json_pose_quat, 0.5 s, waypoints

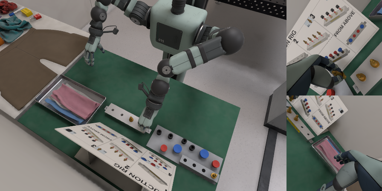R 430 -247 176, -1 0 -100, 100 1 -1, 81, tips 12 -11 103, 18 88 105, 4 90 105, -11 90 102. L 593 126 108, 0 0 -100, -100 -2 0, 5, tips 13 -29 104, 21 -48 106, 5 -46 104, -8 -37 46. Base. Camera 832 267 802, -45 -27 -85, -51 86 -1
{"right": {"position": [0.430, -0.247, 0.176], "rotation": [0.005, -0.703, -0.711, 0.003], "gripper": 0.081, "thumb": [0.012, -0.011, 0.103], "index": [0.018, 0.088, 0.105], "middle": [0.004, 0.090, 0.105], "ring": [-0.011, 0.090, 0.102]}, "left": {"position": [0.593, 0.126, 0.108], "rotation": [0.001, -0.715, 0.699, 0.002], "gripper": 0.005, "thumb": [0.013, -0.029, 0.104], "index": [0.021, -0.048, 0.106], "middle": [0.005, -0.046, 0.104], "ring": [-0.008, -0.037, 0.046]}, "base": [0.000, 0.000, 0.000]}

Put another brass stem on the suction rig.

{"right": {"position": [0.430, -0.248, 0.176], "index": [0.018, 0.089, 0.104], "middle": [0.004, 0.089, 0.105]}, "left": {"position": [0.582, -0.001, 0.096], "rotation": [0.001, -0.715, 0.699, 0.001], "gripper": 0.000, "thumb": [0.015, -0.039, 0.101], "index": [0.018, -0.037, 0.102], "middle": [0.005, -0.044, 0.103]}}
